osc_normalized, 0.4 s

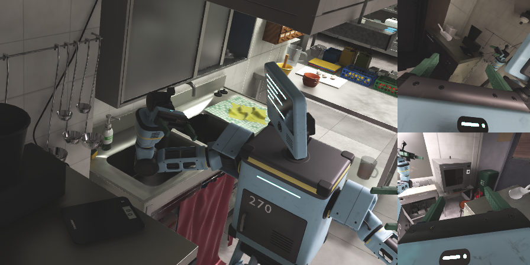R 358 -282 234, 50 86 -8, 85 -46 26, 93. L 274 346 257, 63 -77 -7, -74 -63 26, 110. Camera 1466 417 936, -77 -44 -46, -56 81 17

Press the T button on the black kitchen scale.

[0.139, -0.059, -0.125, -0.042, 0.215, -0.302, -0.20, 0.000, 0.000, 0.000, 0.000, 0.000, 0.000, -1.00]
